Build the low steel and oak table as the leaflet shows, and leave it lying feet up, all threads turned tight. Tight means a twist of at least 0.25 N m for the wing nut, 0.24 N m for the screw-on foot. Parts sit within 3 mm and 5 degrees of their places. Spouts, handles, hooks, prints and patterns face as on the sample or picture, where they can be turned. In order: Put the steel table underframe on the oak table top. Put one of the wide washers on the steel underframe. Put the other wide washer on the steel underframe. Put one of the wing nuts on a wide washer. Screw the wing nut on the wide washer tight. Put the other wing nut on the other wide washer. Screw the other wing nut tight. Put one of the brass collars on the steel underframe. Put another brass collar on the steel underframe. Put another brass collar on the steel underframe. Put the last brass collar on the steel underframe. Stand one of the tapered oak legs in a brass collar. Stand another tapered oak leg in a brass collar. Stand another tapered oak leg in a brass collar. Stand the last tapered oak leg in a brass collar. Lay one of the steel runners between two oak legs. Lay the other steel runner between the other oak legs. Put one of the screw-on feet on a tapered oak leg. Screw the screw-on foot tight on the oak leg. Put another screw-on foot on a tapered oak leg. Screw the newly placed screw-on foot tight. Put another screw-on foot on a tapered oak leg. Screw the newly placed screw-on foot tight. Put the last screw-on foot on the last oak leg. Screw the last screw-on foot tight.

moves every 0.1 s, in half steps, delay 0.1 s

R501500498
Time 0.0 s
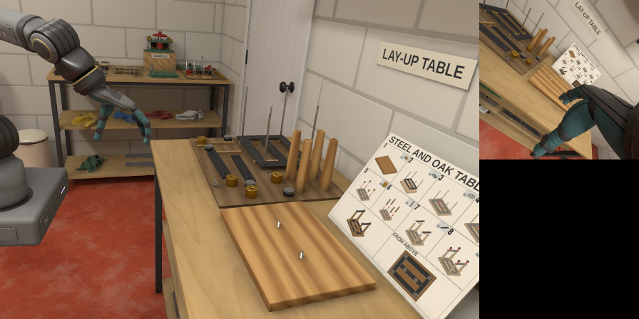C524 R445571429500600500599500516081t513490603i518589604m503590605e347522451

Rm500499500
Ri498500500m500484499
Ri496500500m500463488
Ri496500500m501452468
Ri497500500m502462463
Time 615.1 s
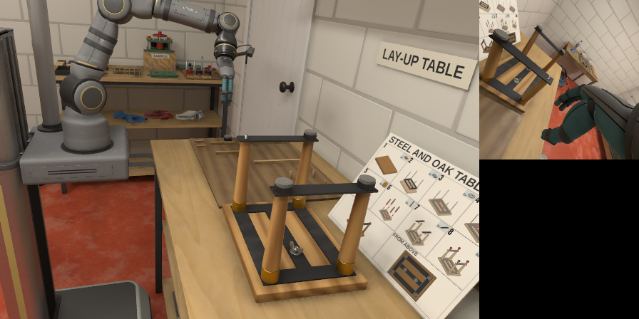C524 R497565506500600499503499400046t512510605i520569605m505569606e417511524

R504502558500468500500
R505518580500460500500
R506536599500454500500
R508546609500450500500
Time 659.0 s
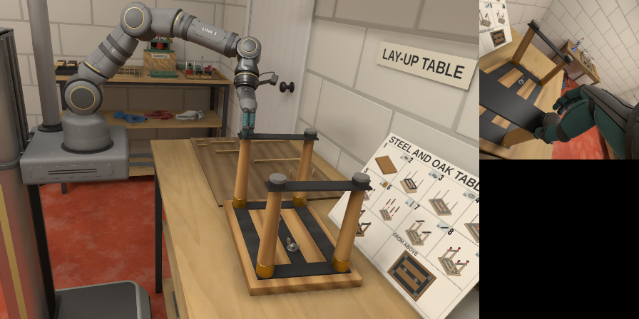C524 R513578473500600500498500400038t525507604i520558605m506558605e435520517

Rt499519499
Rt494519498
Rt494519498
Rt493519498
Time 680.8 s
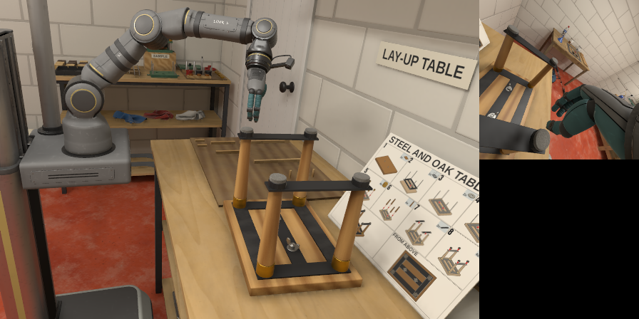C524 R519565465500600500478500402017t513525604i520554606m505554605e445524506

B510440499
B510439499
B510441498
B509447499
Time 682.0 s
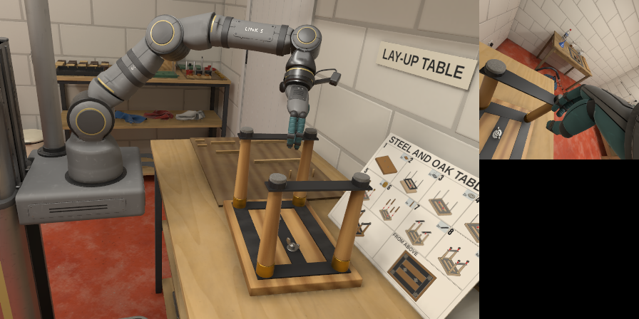C524 R536565429500600500477500403017t513525604i520554606m505554605e462524471

R506490502504470501500
R509494505506456502500
R509504505507450504500
R509518505507450504500
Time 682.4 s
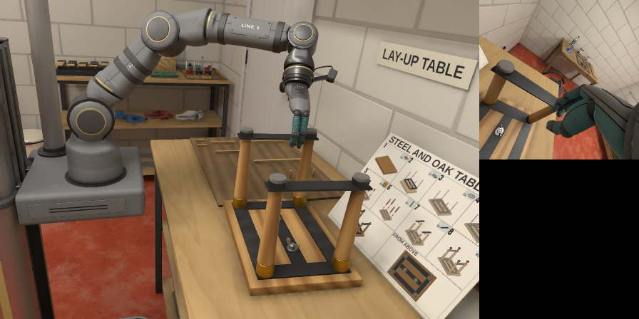C524 R537565430499600503496503400017t513525604i520554606m505554605e459521470

R509528505507450504500
R510540503507450504500
R510548503507448504500
R510554503507448504500
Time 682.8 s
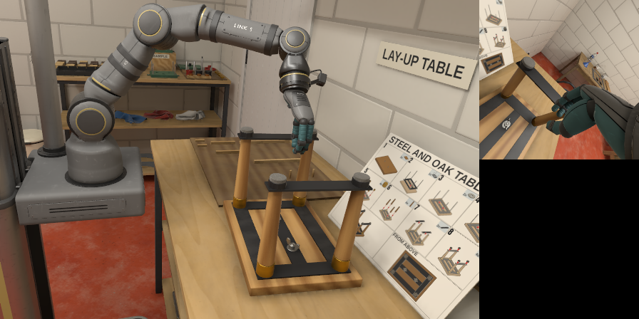C524 R538570431495600506523507403017t513525604i520554606m505554605e455517469

R507560504507448504500
R509566502506448505500
R509570505506448505500
R510574503505448504500
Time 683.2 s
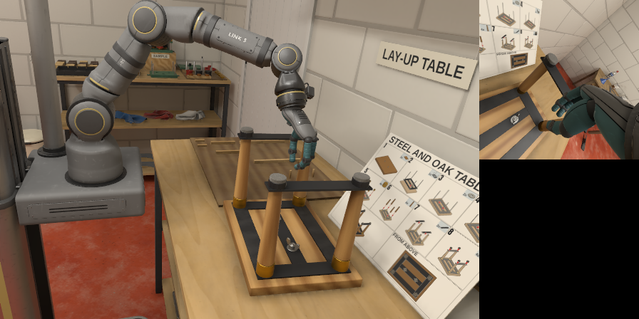C524 R539580431490599507549511414017t513525604i520554606m505554605e454516467

R509576505505448504500
R509578502503448505500
R509578502505448507500
R509578502504448508500
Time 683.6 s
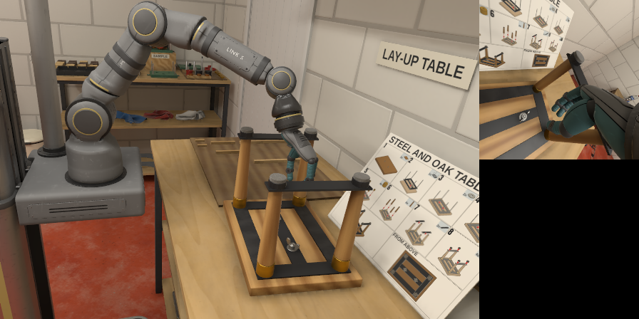C524 R541592432485599506571515431017t513525604i520554606m505554605e455517464

R510578503504448508500
R510576503502448507500
R509574502502448507500
R509570502502446507500
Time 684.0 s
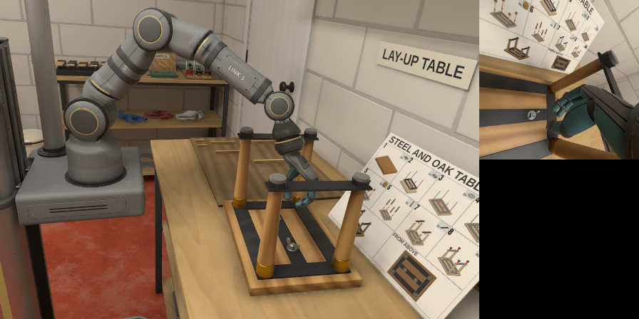C524 R542604432480598502587519454017t513525604i520554606m505554605e459520460

R509568502501446508500
R510564501499448507500
R510560501499448507500
R508554499499448507500
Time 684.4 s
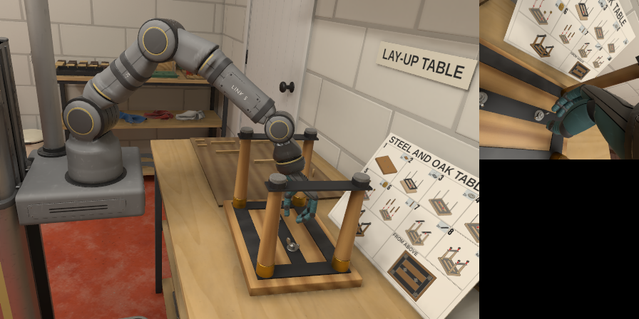C524 R543615433476597496595523480017t513525604i520554606m505554605e463524453

R508548499499448507500
R507540498498450506500
R507532498498456506500
R505520497499468504500
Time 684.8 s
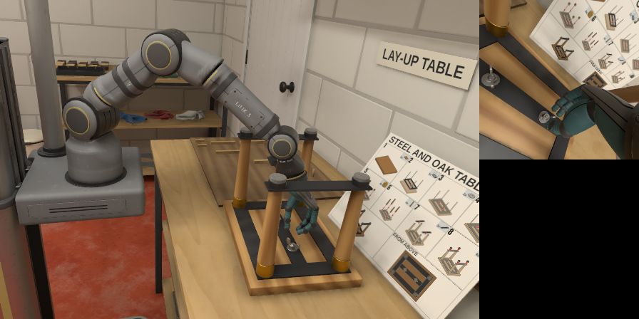C524 R544622432474596488596527506017t513525604i520554606m505554605e466529447

hold
hold
hold
hold
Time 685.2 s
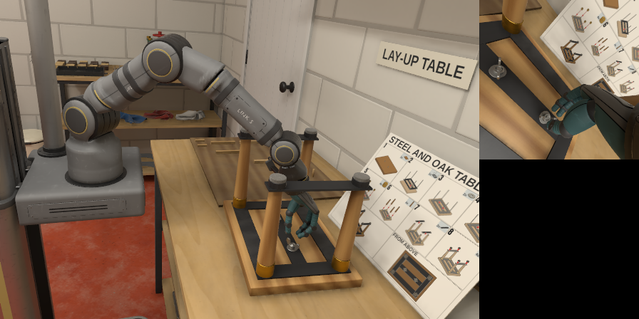C524 R545623432474596486595528514017t513525604i520554606m505554605e467531445

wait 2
R500510500
R500520500
R500530503
R500532503
R500532503
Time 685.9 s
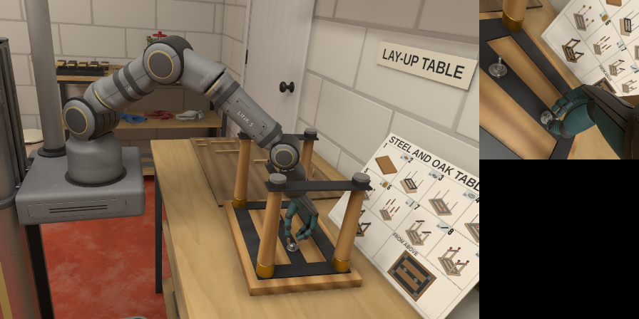C524 R545626432474596486595528514017t513525604i520554606m505554605e468532445

R500528503500504500500
R503520500500520500500
R503512500500540500500
R504504498500556500500
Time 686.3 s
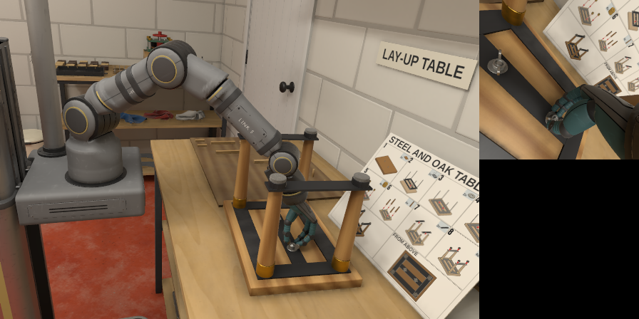C524 R545630432473595487596528509017t513525604i520554606m505554605e470534446

R504500498498564499500
R505498497498566499500i501500500
R505498497498566499500
R505498497500568500500t502502500i501501500
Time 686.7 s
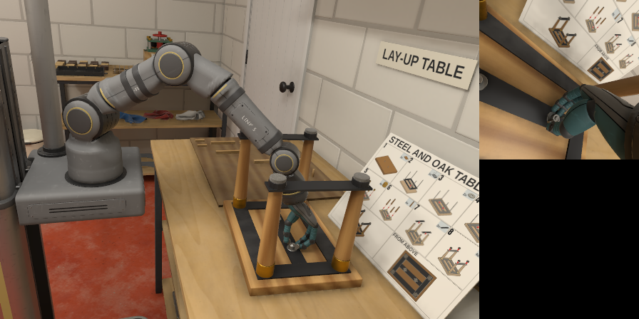C524 R545631432471596497593528477019t510523605i520554605m505555605e472534455

R504498498500564500500t504503500m500499500
R504500498500548500500t506504500
Rt509506500
R501500498t511507500
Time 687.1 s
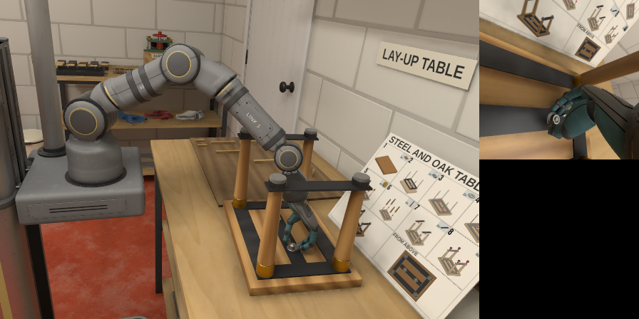C524 R546631432471596506582528450022t505520605i521554605m506556606e473536460

Rt513508499m499498499
Rt515509499m499497499
Rt516509498
R500500500499506502500t517510498
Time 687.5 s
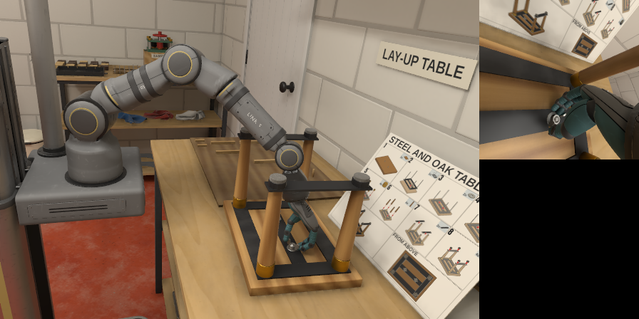C524 R546631432472596507581528448022t506521605i521555605m507556605e473536460

R503500500499518502500t516510497m498496499
R503500500499530502500t515510497
R503500500500528500500t514510497
R503500500500520500500t515511497m498495499
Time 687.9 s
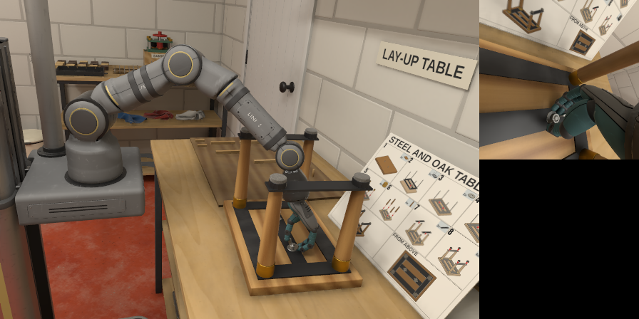C524 R546631432472596509576528441021t510522604i521555605m506556605e474538462

Rt508507499i499498500m499496499
Rt505510498i499496499m499495498
Rt505514497i499494498m499493498
Rt506513497m499494498
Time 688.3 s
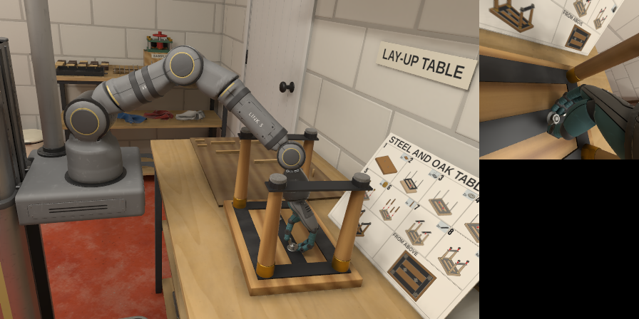C524 R546631432473596511573528437020t507521604i520552605m506556605e474538463

R500498500499506502500i500498499
R501500498499518502500t506511498
R503500497499530502500t506510498
R503500497500528500500
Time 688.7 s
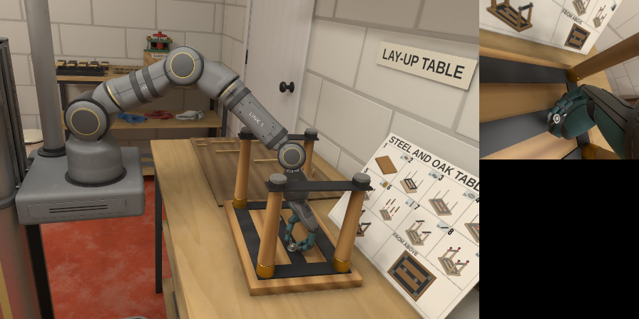C524 R546631432473596511570528434017t507523604i520549604m506556605e475539464

hold
hold
Rt507509499i500501501m498495499
hold
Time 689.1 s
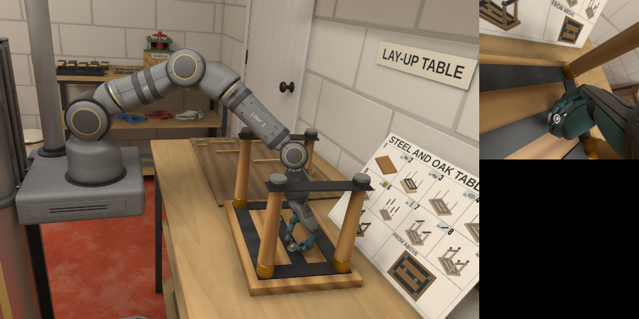C524 R546631432475596514563527427017t506523604i520549604m507556605e475540465

Rt507508499
R500500500499506502500t507507499i500501500m499495499
R500500497499522502500t507506499i500502500m499496499
R500500497499536502500t507505499
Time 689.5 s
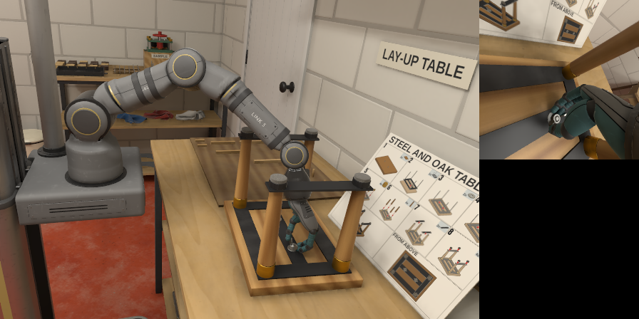C524 R546631432475596514562527426018t506523604i520550605m506556606e475540465

R500500497500536500500t507504500i500502501m499496499
Rt508506500
Rt509509499i500499500m499495499
hold
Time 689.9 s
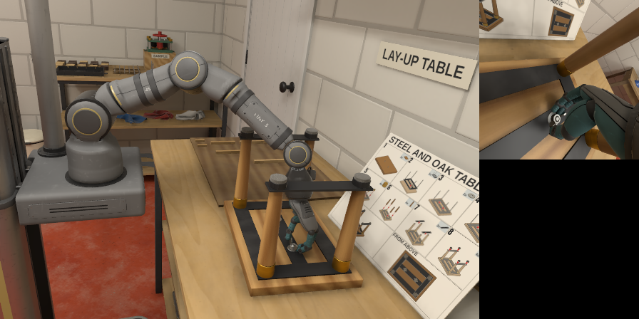C524 R547631432477596518550527418021t503521604i520553605m507557606e476542467

Rt510507500i500500499
Rt509506500i500501500m498496499
R498500499500500503500t509505500m499496499
R498500499500484503500t509504500i500502501m499498499
R499500502500468503500t509500500i500505500m498501499
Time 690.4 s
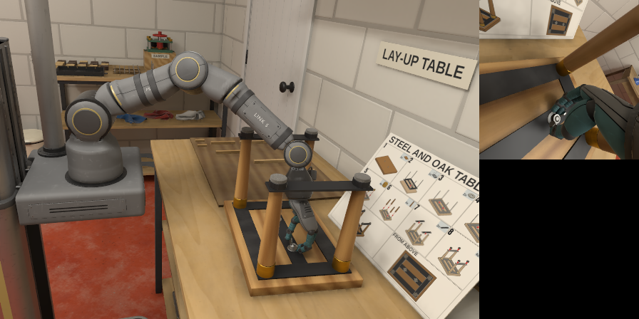C524 R547631432477596517551527418021t504521604i520553605m507557606e476542466

R497500503500452500500t509498500i500506500m498503499
R499498504500444500500t508498500i500506500m498503500
R499492504500440500500t508498500
R499484504500440500500t507499500
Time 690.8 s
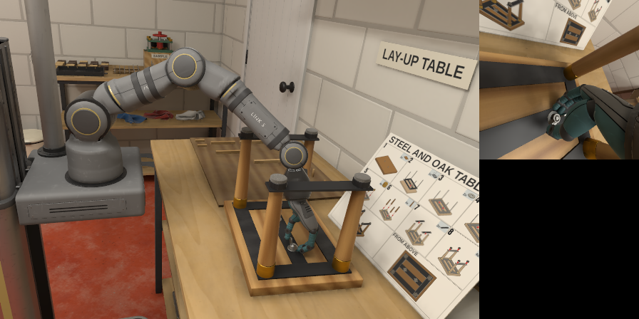C524 R546631432473596510571528436028t511519604i520559605m505559605e475538463

R497468503500446500500
R497456503500456500500t501500500
R499456502500472500500t498501500
R500462500
